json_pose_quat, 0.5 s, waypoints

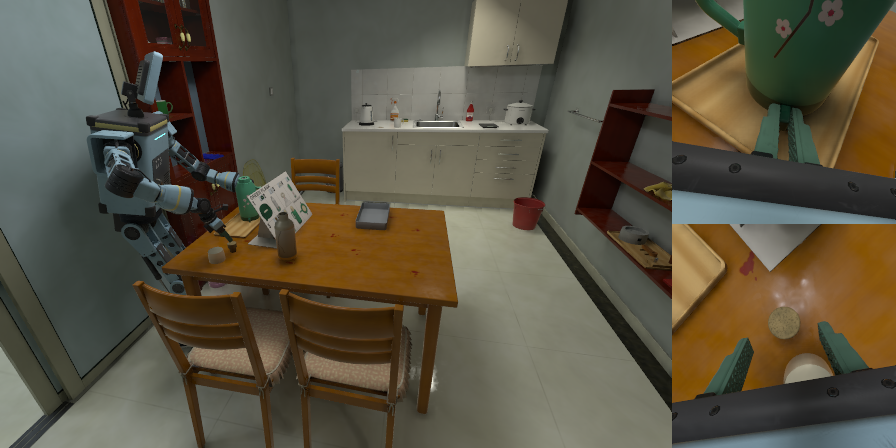R 408 -341 842, 35 25 -90, 57 -82 -1, 72. L 479 131 774, 4 -88 -46, -100 -5 0, 11. Base. Camera 728 -1796 1564, 13 89 -44, 99 -16 -3
{"right": {"position": [0.408, -0.341, 0.842], "rotation": [0.068, -0.932, -0.290, -0.207], "gripper": 0.072}, "left": {"position": [0.479, 0.131, 0.774], "rotation": [0.356, 0.618, -0.591, 0.376], "gripper": 0.011}, "base": [0.000, 0.000, 0.000]}

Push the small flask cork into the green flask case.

{"right": {"position": [0.426, -0.329, 0.795], "rotation": [0.064, -0.931, -0.291, -0.210]}, "left": {"position": [0.480, 0.131, 0.774], "rotation": [0.356, 0.619, -0.591, 0.375], "gripper": 0.000}}
